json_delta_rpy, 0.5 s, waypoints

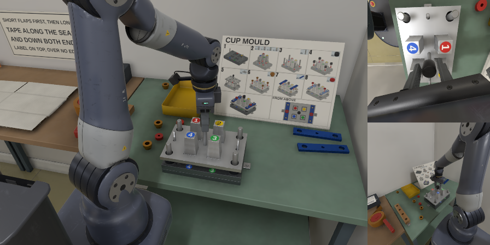R 372 -147 155, 0 0 -100, 97 26 0, 37. Base. Camera -297 -297 681, 76 24 -61, 27 -96 -5

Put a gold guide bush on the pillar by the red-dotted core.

{"arm": {"position": {"x": -1.3, "y": 4.8, "z": 30.0}, "rotation": {"roll": -0.5, "pitch": 0.1, "yaw": -0.2}, "grip": 0.42}, "base": {"forward": -0.3, "left": 0.0, "turn_left": 0.0}}
